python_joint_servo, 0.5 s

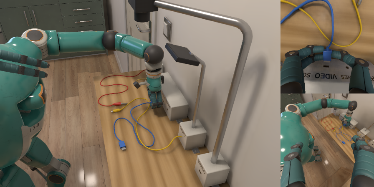R joints 54 107 29 118 -26 79 -103, 272 -177 395, 17 75 -64, 98 -21 1, 126, tips 0 -75 146, 12 74 147, -12 74 147. L joints 95 49 -55 81 82 -100 -17, 579 158 27, 1 0 -100, -38 92 -1, 14, tips 0 16 129, 12 -15 130, -12 -15 130. Torso joints 420. Base. Camera 629 -630 680, -11 79 -60, 99 13 -1
right.servo_j([0.943, 1.868, 0.502, 2.052, -0.453, 1.374, -1.793])
right.gripper.move(0.126)
right.move_thumb(0.000, -0.075, 0.146)
right.move_index(0.012, 0.074, 0.147)
right.move_middle(-0.012, 0.074, 0.147)
left.servo_j([1.650, 0.855, -0.966, 1.415, 1.424, -1.743, -0.297])
left.gripper.move(0.014)
left.move_thumb(0.000, 0.016, 0.129)
left.move_index(0.012, -0.015, 0.130)
left.move_middle(-0.012, -0.015, 0.130)
torso.move(0.420)
base.move(0.000, 0.000, 0.000)

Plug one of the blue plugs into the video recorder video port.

left.servo_j([1.655, 0.848, -0.969, 1.389, 1.418, -1.739, -0.333])
left.gripper.move(0.000)
left.move_thumb(0.000, -0.003, 0.116)
left.move_index(0.012, 0.002, 0.120)
left.move_middle(-0.012, 0.002, 0.120)
